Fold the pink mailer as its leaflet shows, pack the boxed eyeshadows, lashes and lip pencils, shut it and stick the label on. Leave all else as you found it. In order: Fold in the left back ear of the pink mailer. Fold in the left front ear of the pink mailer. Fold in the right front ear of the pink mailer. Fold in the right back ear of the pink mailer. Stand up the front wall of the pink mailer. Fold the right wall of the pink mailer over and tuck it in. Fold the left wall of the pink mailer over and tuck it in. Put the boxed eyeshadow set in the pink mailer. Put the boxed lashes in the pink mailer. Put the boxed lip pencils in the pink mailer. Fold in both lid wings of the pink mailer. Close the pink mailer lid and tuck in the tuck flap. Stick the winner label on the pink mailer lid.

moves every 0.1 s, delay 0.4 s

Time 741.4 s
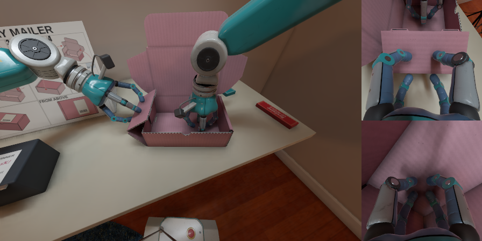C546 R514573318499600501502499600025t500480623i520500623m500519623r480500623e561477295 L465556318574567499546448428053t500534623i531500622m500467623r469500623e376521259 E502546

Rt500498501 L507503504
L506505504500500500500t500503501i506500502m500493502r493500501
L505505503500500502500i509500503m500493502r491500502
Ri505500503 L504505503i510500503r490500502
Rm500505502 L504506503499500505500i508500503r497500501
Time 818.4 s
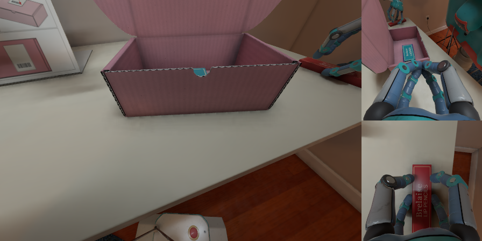C547 R582526322476585547590538477045t500474623i528500623m500532624r468500624e639464241 L454488296589541480513435425003t500508622i506500623m500492623r492500621e359498252 E502546

R497502497t500502500i497500500m500476490r524500490
Rt500499501i501500502
hold
hold
R497492498
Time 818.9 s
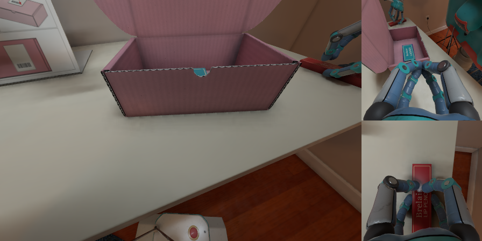C547 R582526321476585547590538477030t500487616i508500614m500530622r470500622e639464240 L454488296589541480513435425003t500508622i506500623m500492623r492500621e359498252 E502546

R498480497i500500499
R501467492
R505464487
R503475490
Ri500500501
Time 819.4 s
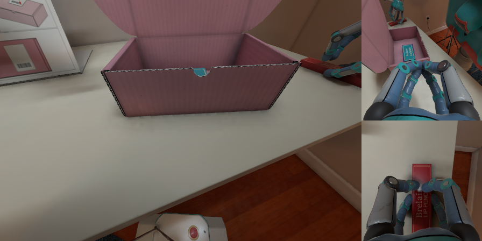C547 R583526321477585547590537477031t500486617i509500615m500530622r470500622e639463240 L454488296589541480513435425003t500508622i506500623m500492623r492500621e359498252 E502546

hold
hold
hold
R486496493500492500500i500500499
R475492488500485500500
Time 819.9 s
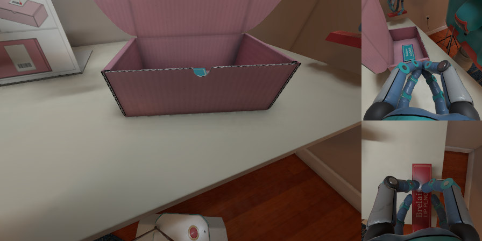C547 R585512317476585547590538478031t500486617i509500615m500530622r470500622e640454234 L454488296589541480513435425003t500508622i506500623m500492623r492500621e359498252 E502546

R469490487499482500500
R468490487499481500500
R469490487500481500500i500500501
R469490486500481500500
R469490486499481500500
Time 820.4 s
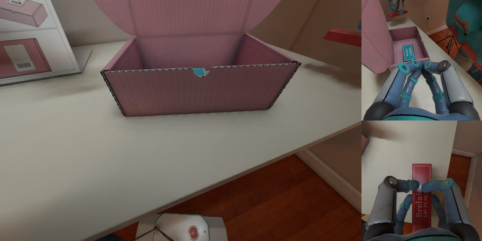C547 R581511315471585545592538488031t500486617i509500615m500530622r470500622e640454234 L454488296589541480513435425003t500508622i506500623m500492623r492500621e359498252 E502546

R468491488499481500500
R460493491499482500500i500500499e493515525
R450496494500482500500e487517536
R445498496500482500500e482521540
R443498496499482500500
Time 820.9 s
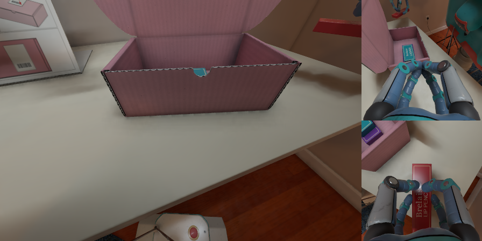C547 R565505308458585532591537520031t500486617i509500615m500530622r470500622e638456241 L454488296589541480513435425003t500508622i506500623m500492623r492500621e359498252 E502546

R444498495499483501500i500500501
R444499495500483501500
R446500497500486500500
R446501498500490500500
R448501499500493500500i500500499
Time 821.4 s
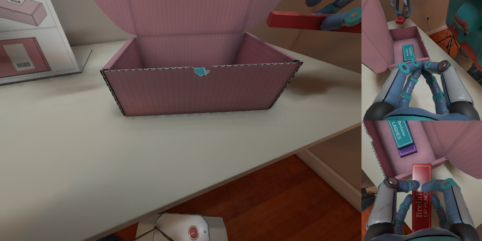C547 R541502305450585516578537550031t500486617i509500614m500530622r470500622e628463263 L454488296589541480513435425003t500508622i506500623m500492623r492500621e359498252 E502546

R449501499500493500500
R449502499500493500500
R452502499500494500500
R469501499i500500501
hold
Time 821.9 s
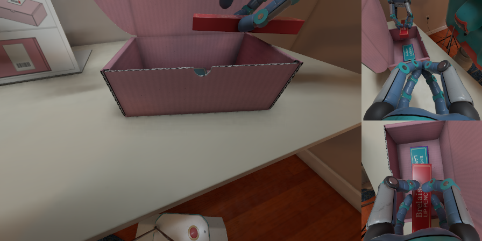C547 R513502304447585503565538566031t500486617i509500615m500530622r470500622e606468284 L454488296589541480513435425003t500508622i506500623m500492623r492500621e359498252 E502546

hold
R499501498
Ri500500499e518505493
hold
hold
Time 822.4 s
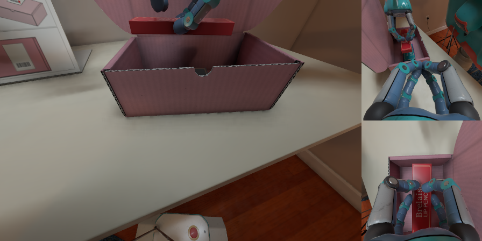C547 R495503304447585499559538571031t500486617i509500615m500530622r470500622e589469292 L454488296589541480513435425003t500508622i506500623m500492623r492500621e359498251 E502546

hold
Ri500500501
hold
hold
R498511498
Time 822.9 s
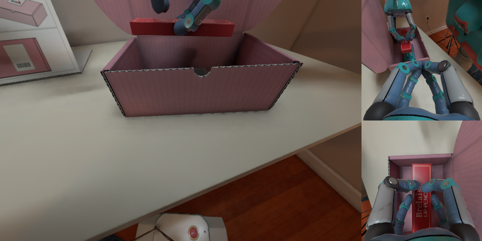C547 R495503304447585499559538571031t500486617i509500615m500530622r470500622e589468292 L454488296589541480513435425003t500508622i506500623m500492623r492500621e359498251 E502546

R498522498i500500499
R498528499
R497526499
R497521498
R498515498i500500501
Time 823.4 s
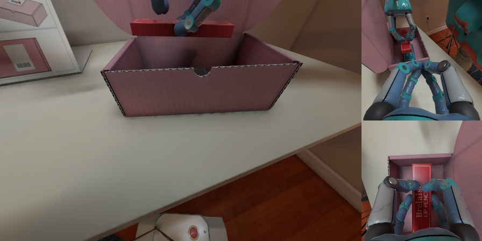C547 R495503304447585499559538571031t500486617i509500615m500530622r470500622e589469292 L454488296589541480513435425003t500508622i506500623m500492623r492500621e359498252 E502546

R498512498
R498511498
R498507498
Ri500500499
hold
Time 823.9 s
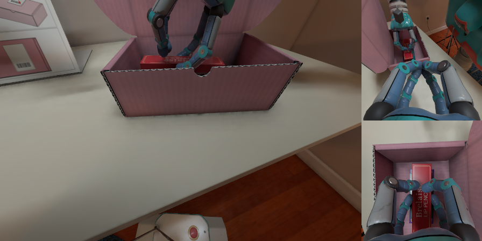C547 R495516304447585499559538571031t500486617i509500614m500530622r470500622e590477291 L454488296589541480513435425003t500508622i506500623m500492623r492500621e359498252 E502546

hold
R498501498t500499500i502500501m500478491r522500491
R497500498t500490504i513500506m500490497r510500497
Rt500478505i526500508m500505500r495500500
R497500498t500475505i530500507m500511501r489500501
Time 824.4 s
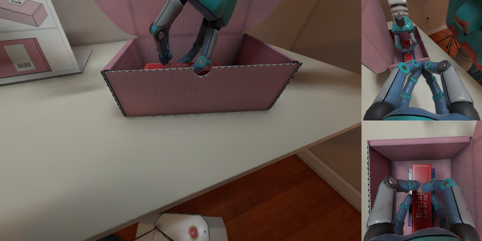C547 R495519304447585499559538571031t500486617i509500615m500530622r470500622e590478290 L454488296589541480513435425003t500508622i506500623m500492623r492500621e359498252 E502546

R497499498m500512501r488500501
Rm500511501r490500501
R497500499
Rm500502500r494500500
R497500498m500499500
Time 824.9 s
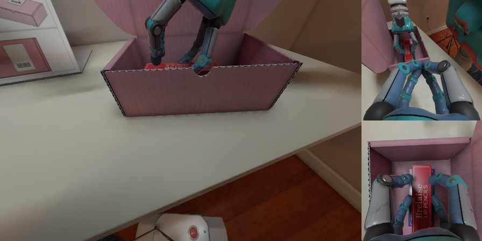C547 R495518304447585499559538571053t500467622i529500622m500534622r466500622e589478290 L454488296589541480513435425003t500508622i506500623m500492623r492500621e359498252 E502546

Rm500498500
R497500498m500498500r499500500
Rr502500500
Rr503500500
hold
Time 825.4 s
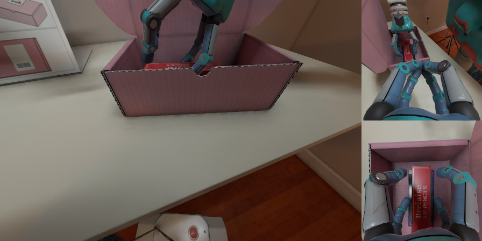C547 R495518304447585499559538571071t500459623i541500623m500544623r458500623e589478291 L454488296589541480513435425003t500508622i506500623m500492623r492500621e359498252 E502546

hold
hold
hold
R497501498
hold
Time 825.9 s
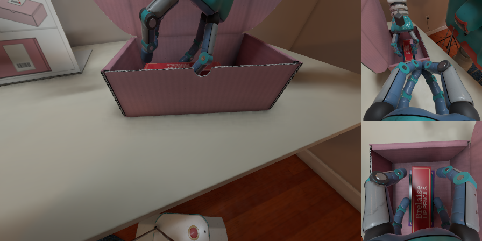C547 R494517304447585499559538571070t500459623i541500623m500542623r457500623e589478291 L454488296589541480513435425003t500508622i506500623m500492623r492500621e359498252 E502546

hold
hold
R498499498 L496500499
R498495498e516504492 L496495499e515497526
R498488498e515501490 L497489498e517493525
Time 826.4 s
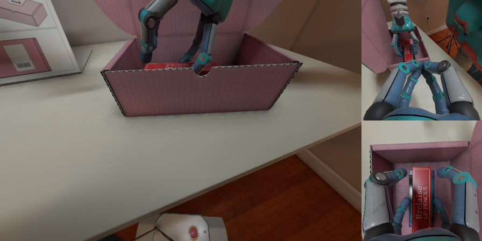C547 R494517304447585499559538571070t500459623i541500623m500542623r458500623e589478291 L454488296589541480513435425003t500508622i506500623m500492623r492500621e359498252 E502546

R498483498e514496489 L497484498e518487525
R498479498e514492489 L497479498e517482525
R498474498e514489490 L497475499e517479527
R498475498e514488490 L496476499e517479527
R497477498e515488490 L496478498e517479526
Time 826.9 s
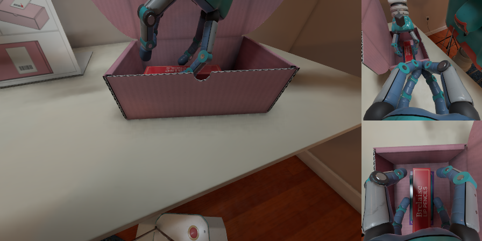C547 R494517304447585499559538571070t500459623i541500623m500542623r458500623e588479290 L454488296589541480513435425003t500508622i506500623m500492623r492500621e360499252 E502546

R497480499e515488490 L496480498e517480525
R498480499e515488490 L497480499e517479526
R498480498e516488490 L497480499e517479526
R498478498e515487491 L496479499e517478526
R497479498e515487491 L496480499e516479526
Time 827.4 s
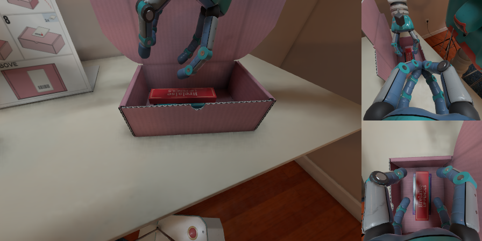C547 R494516304447585499559538571070t500459623i541500623m500542623r458500623e587483288 L454487296589541480513435425003t500508622i506500623m500492623r492500621e361501252 E502546

R497481498e515489491 L496482499e517480526
R498481499e516489491 L496482499e517480526
R498481499e516489491 L496481499e517480526
R498481498e515489491 L497482498e517480527
R497482498e515490491 L497482499e517480527
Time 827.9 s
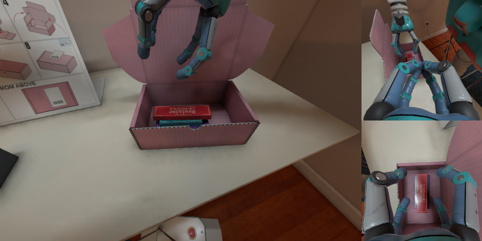C547 R494516304447585499559538571070t500459623i541500623m500542623r458500623e586485287 L454487296589541480513435425003t500508622i506500623m500492623r492500621e361502252 E502546

R497484498e515492490 L496484499e518482526
R498488499e516494489 L496488499e518484524
R498494499e516501490 L496495498e518490525
hold
hold
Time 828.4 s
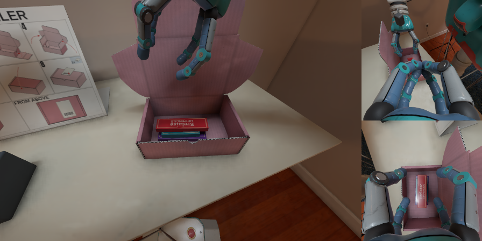C547 R493516303447585499559538571070t500459623i541500623m500542623r458500623e585488286 L454487296589541480513435425003t500508622i506500623m500492623r492500621e362503251 E502546

hold
hold
hold
B496500500
B486500500
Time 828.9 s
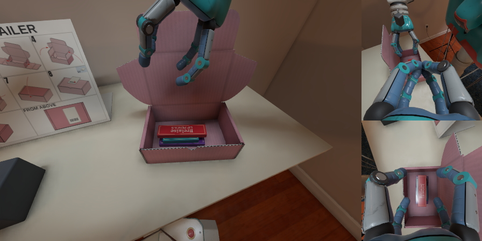C547 R493519304447585499559538571070t500459623i541500623m500542623r458500623e584491285 L453490296589541480513435425003t500508622i506500623m500492623r492500621e362505250 E502546

B476500500
B475500501
L491504502 B484500502
hold
hold
